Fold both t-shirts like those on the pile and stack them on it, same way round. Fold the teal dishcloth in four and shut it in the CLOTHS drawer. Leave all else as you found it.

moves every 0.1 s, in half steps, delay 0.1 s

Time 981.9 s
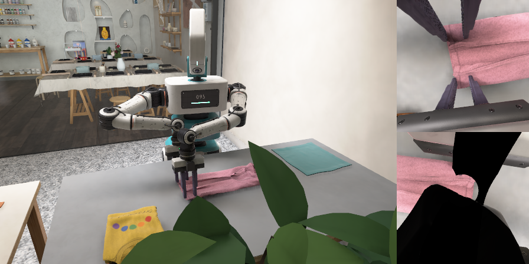C523 R481676512508597475406500467036e401601519 L491677483505599485594500533035e545605542

R502504501501500498493 L503506499500500500495
R505504503501500498490 L506506502500500500490
R505504503500500500490
R506504502502500501490 L509506501500500500490
R508504503 L509506501500500500490
R506504502500500500490 L506506502500500500490
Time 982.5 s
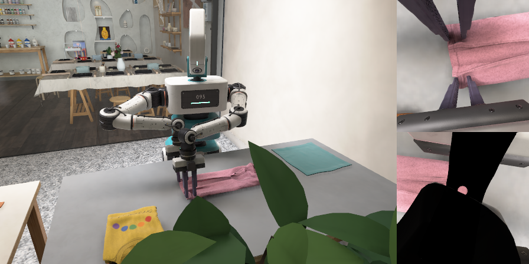C523 R482677512509597476406500467026e403602519 L492677484505599485594500533022e547606541

R505504503500500500490 L508506503500500500490
R505504503500500500490 L508506503500500500493
R506504502500500500490 L508506503
R506504502500500500492 L506506502
R506504502500500500492 L508506503
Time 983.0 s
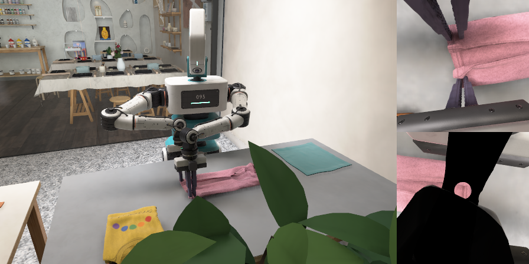C523 R483677513509596475406500467017e404602518 L494677484505599484594501533008e549606541

R505504503502500501492 L508506503
R503504502502500501495 L506506502
hold
hold
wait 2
R502496501501500498500 L506496502
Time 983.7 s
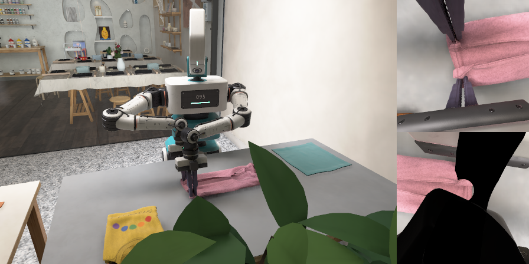C523 R485676513508597475406500466003e405602518 L494677484505599484594501533008e550606541

R503486502 L509488501
R506478502501500498500 L509478501501498503500
R508472503e505478496 L508472503
R512470503501500498500 L511470505499500502500
R514468504 L514468504499500502500
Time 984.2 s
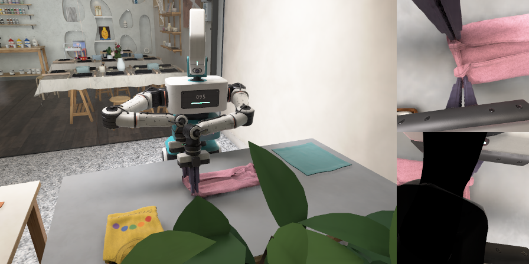C523 R486670514510597476406501466003e406598517 L497671485503599484594502534007e555603541

R517464507501500498500 L516464505501500503500
R521464509502500497500 L519462508501500503500e531476501
R523462508501500496500 L525462509498500503495
R528460509501500496500 L529462510498500503500
R534462513 L534462513501500503500
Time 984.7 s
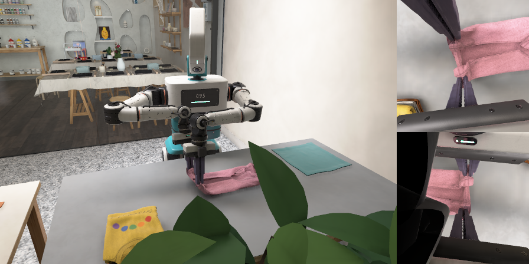C523 R492661516513596477406504466003e409594516 L502661487501599483594505534007e562599541

R540460512501500498500 L537460513501500503500
R543460514502500497500 L543460514499500504500
R547462516501500496500 L547462516499500504500
R552466520501500496500 L552466520499500504500
R556470520502500497500 L556468520499500504500
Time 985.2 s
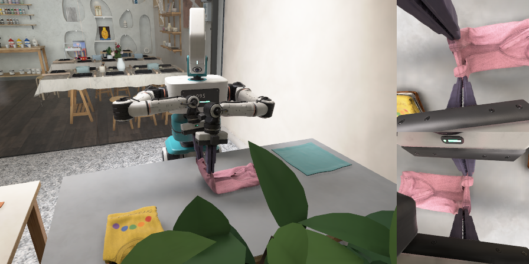C523 R505649521516596478406508467003e423588512 L516649492497598482594510534005e580595545

R561472521503500495500 L561474521499500504500
R562476522502500494500 L562478522e561492531
R564482523e562484500 L564484523501500503500e563492535
R566488524501498496500e563482503 L566486524499500504500
R568494523502500494500e562490505 L567492525499500504500
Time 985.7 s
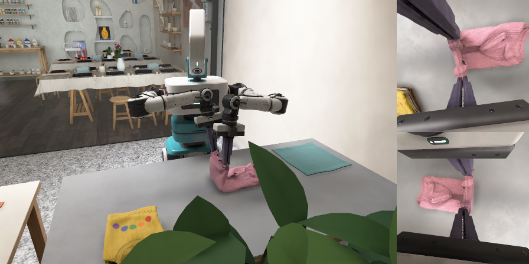C523 R521643526519596479406511467003e437585511 L531644497493598480593513533005e594593552

R567500522502500494500 L566502524499500504500
R567506522502500494500 L564506523499500504500
R564512523 L562512522499500504500
R561516521501500496500 L561516521499500504500
R556520520502500494500 L558522521499500504500
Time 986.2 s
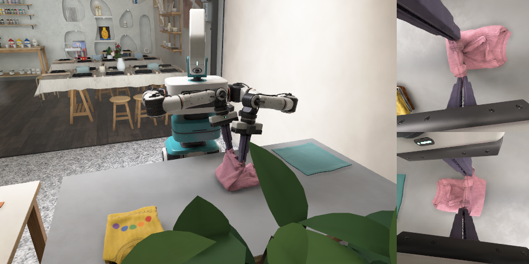C523 R539645533522596481407515467003e455585513 L550645504489597479593518533005e611596565

R552526520 L552526520499500504500
R548528517501500496500 L548530517499500504500
R545532515502500494500 L543532514
R541534515 L539532514499500502500
R536534511501498496500 L534534513498500503500
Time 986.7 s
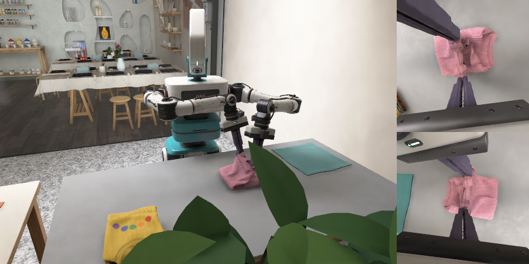C523 R553653538526595482407519468003e467590517 L563653509485596478592522533005e621601579

R531534511501498496500 L531534511498500503500
R525534509501500496500e517516507 L526534508499500504500
R521534509e514512507 L522534507
R517532507502500497500 L519534508498500503500
R514532504 L516532505
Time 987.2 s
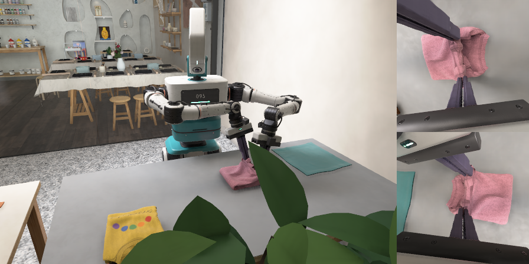C523 R561663540528594483408522467003e473594519 L571663512482596477591525532005e625604588

R512526503 L511526505499500502500
R508526503499500497500 L509526504499500502500
R507524504 L508524503
R505520503501500498500 L504520501499500502500
R503510499501500498500 L502512501
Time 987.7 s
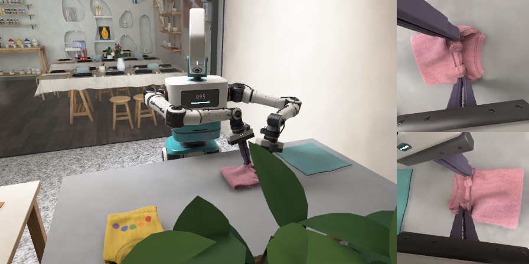C523 R563670541530594483409524467003e475599520 L574670512480595476591527532005e626607592

hold
hold
hold
R509500504 L509500504
R517498507500500500516 L517500507502500501515
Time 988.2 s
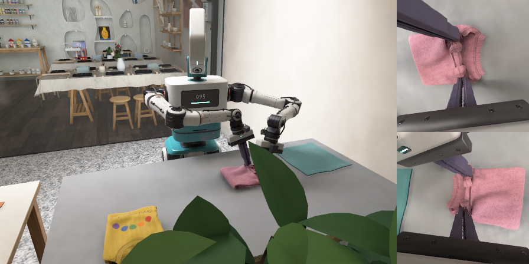C523 R564670541531594484409524467003e476601521 L575671513480595476591527532005e627608594

R513498506 L512500503
L504500501500500500500
hold
hold
hold
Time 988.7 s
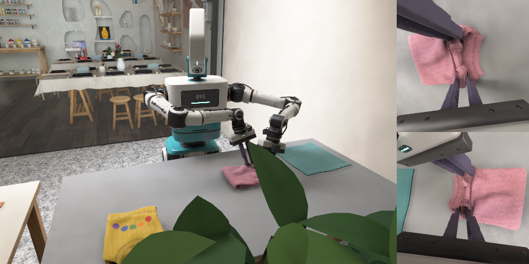C523 R566670542531594484409524467019e477601522 L576671513480595476591527532020e627608595

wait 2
R502500501 L502500501
R508500503501500498500 L508500503501500498500
R516500505502500494500 L516500505502500497500
R520500506503500492500 L520500506502500494500
R522498507504500491500 L522500507502500494500
R522498507504500491500 L521500509502500494500
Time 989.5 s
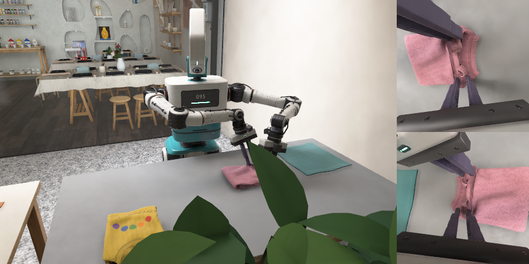C523 R569670543534593485410528468019e478602522 L579671514482596477591525532020e628607596

R521498509503500488500 L521498509503500492500
R521498509503500488500e498504499 L522498507503500492500
R520496506505500489503 L520498506504500491503e501488496
R520492506504500491500 L517494507505500489500
R516486505503500492504 L516486505506500487504
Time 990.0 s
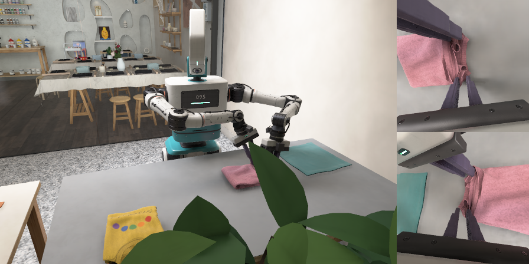C523 R575670545543589488413538469019e477604522 L585670517489597480593517533020e628605596

R513480506503500492500 L513480506509500487500
R508478503502500494503 L508476503509500487503
R501476498502500497500 L501474498506500487500
R494476498 L497474498505500489500
R491474496501498498500 L491474496507500490500
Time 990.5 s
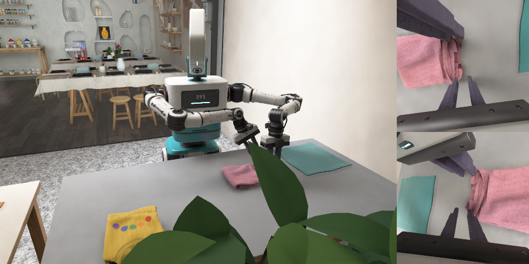C523 R577664546549587490415544470026e476603521 L588665517501599486594504534027e626603591

R486474496501498498503 L486472496507500490504
R484476495 L484474495504500491500
R486478496503500499500 L486476496503500492500
R493488496 L492486497
R498496499
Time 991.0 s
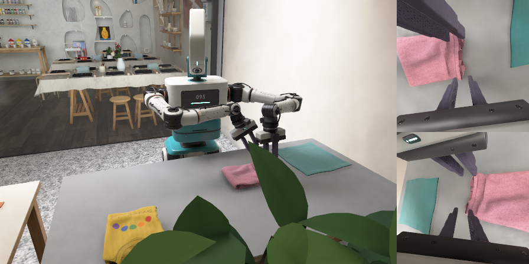C523 R574657545550586492416546470029e472601519 L584657516510599490594494534031e623600582

hold
hold
R491500496 L488502497502500497500
R480500494500500500503 L478502493503500495503
R475502491e476496489 L472500489504500493500
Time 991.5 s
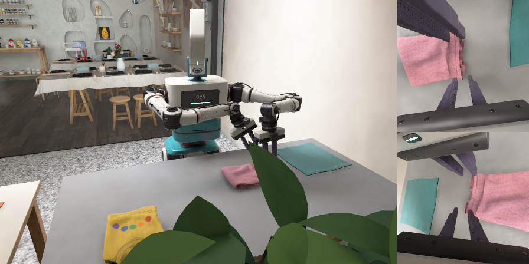C523 R573657545550586492416546470029e471600518 L583657516511599491594492534031e622600580

R474502492500498500504e478496490 L472500489504500493500
R473500490e472500489 L469502489503500492500
R471502490502500501506e473498490 L467502488503500492500
R468502491 L464502486505500492500
R467502488502500501500 L463504487505500492504e462486456
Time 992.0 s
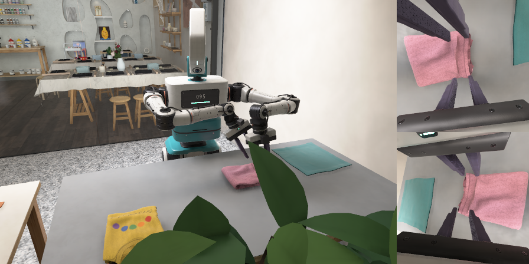C523 R565657542550586493416546470035e464600515 L575657513518598495593485533034e615599570

R466502487 L461502486504500491500e461472458
R464504489502498501504e479502496 L461504486505500489500e455470456
R463504487 L461506486507500490500e451468458
R461502486 L461504486507498490505e449472462
R463504487502500501500 L461504486507498490500e444486461
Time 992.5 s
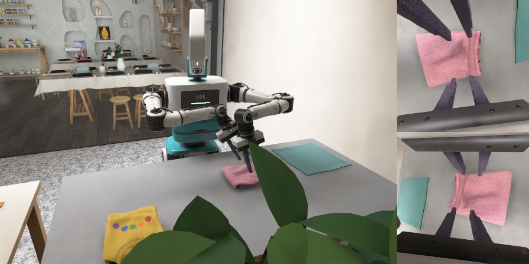C523 R556658539549587494416545470039e453600512 L564659509528596501591474532038e602593557

R464506489503500502503 L463506487507500490500e444486465
R463508487 L463508487504500491500e446492469
R459508485 L461508486503500492500e447496472
R459508485500498500500 L459510485503500495500e448492478
R458512487 L461512486502500494500e448504478
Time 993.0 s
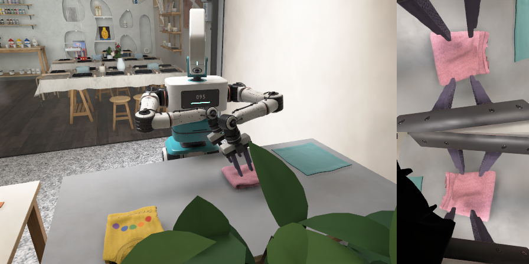C523 R545659535549587495416546471042e442601511 L553660505537593506588463531043e587589548

R461514486502500501500 L464512486502500494500e450508481
R464516489502500501503 L466512487502500494503e449506483
R469518492 L472514491503500495500e458516487
R477514492 L478514493503500495500e465512491
R487518494 L488516497501500496500
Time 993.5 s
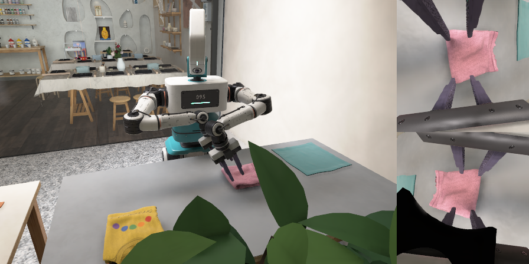C523 R534663532549587497416546470042e430603511 L544664502542590509585457531045e573591543

R493516496 L492516497501500496500
R496516499 L498516499
R497518501 L498518499
R500518500 L500518500
R501518498 L500518500
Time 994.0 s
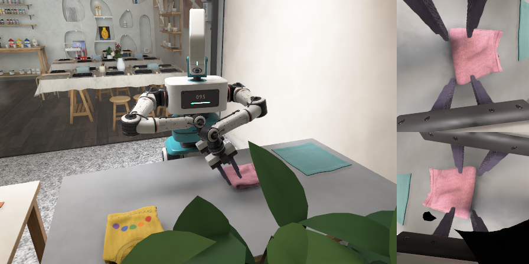C523 R532668531549587497416546470045e427606512 L542668501545589511584454530046e568594542

R500518500 L500518500
R500516500 L500516500
R500514500 L500514500
R500514500 L500514500
hold
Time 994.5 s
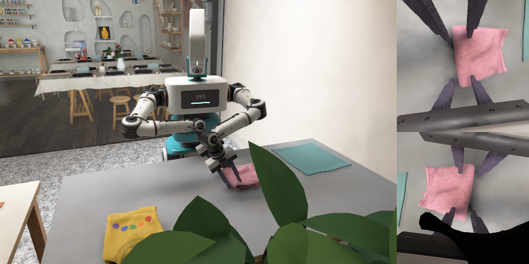C523 R532673531549587497416546470045e427609512 L542673501545589510584454530046e567597542

hold
hold
R502502501502500501493 L503502499500500500493
R506502502502500501487 L506504502500500500487
R508502503 L508504503
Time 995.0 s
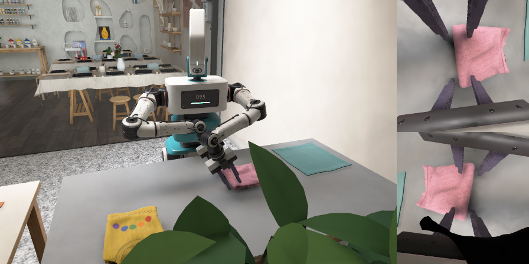C523 R533674531548588497416545471033e428610512 L542674501544589510584455530046e568597542

R506504502500500500492 L509506504500500500480
R506504502 L511506505
R508504503500500500493 L508504503500500500493
R506504502 L506502502
R506504502500500500493 L506504502500500500493
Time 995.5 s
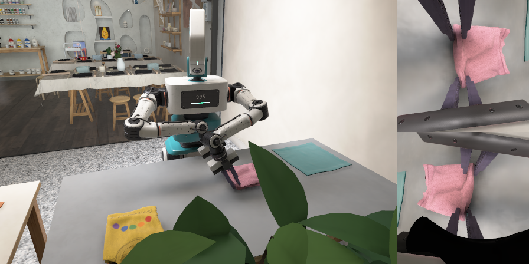C523 R534675532548588497416545471019e430610512 L544675502544589510584455530019e570598542

R508502503 L508504503
R508504503500500500495 L508504503500500500495
L506504502
R503504502 L504506501
hold
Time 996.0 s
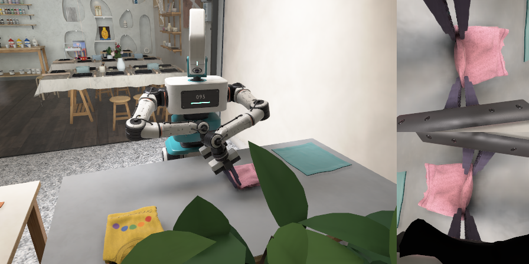C523 R536675532548587497416545471009e432611512 L545675503544589510584455530011e572598542

L503504499500500500497
R500502500500500500495 L503504499500500500490
R500502500500500500495
R500504500 L500506500
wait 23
R500502500 L500504500
R502496501499498502500 L504498501501500503500
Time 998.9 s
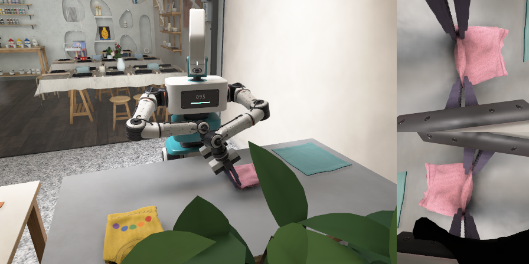C523 R536675532549587497416546471008e432611512 L546675503545589510584455530009e572598542

R506488502499498504500 L509490501
R508482503499498504500 L511482502499500504500
R508478503499498504500 L509478501499498504500
R507476500499498504500 L509476501501498506500
R508474498497498505500 L511476502501498506500
